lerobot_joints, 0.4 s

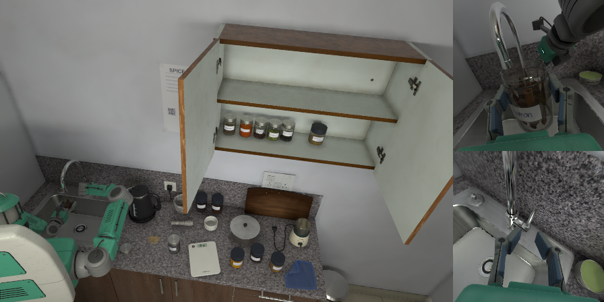R joints 97 15 64 73 -132 -43 -100, 763 -93 1017, 78 11 -62, 14 -99 0, 28. L joints 99 6 49 108 -5 88 131, 586 -1 1048, 97 -22 0, -22 -97 0, 67. Torso joints 381. Base. Camera -796 -640 2448, 78 -18 -60, -18 -98 6
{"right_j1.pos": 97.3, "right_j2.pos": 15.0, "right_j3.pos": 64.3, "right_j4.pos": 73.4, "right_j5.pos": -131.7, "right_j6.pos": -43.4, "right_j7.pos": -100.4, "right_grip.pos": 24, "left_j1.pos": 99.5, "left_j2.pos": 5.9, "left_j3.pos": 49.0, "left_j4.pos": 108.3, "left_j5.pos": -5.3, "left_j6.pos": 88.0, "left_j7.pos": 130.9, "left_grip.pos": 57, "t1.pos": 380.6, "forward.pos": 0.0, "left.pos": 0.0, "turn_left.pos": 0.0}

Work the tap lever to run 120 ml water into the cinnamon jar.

{"right_j1.pos": 97.3, "right_j2.pos": 15.0, "right_j3.pos": 64.2, "right_j4.pos": 73.4, "right_j5.pos": -131.8, "right_j6.pos": -43.3, "right_j7.pos": -100.4, "right_grip.pos": 24, "left_j1.pos": 99.4, "left_j2.pos": 6.0, "left_j3.pos": 48.9, "left_j4.pos": 108.4, "left_j5.pos": -5.4, "left_j6.pos": 88.1, "left_j7.pos": 131.0, "left_grip.pos": 43, "t1.pos": 380.7, "forward.pos": 0.0, "left.pos": 0.0, "turn_left.pos": 0.0}
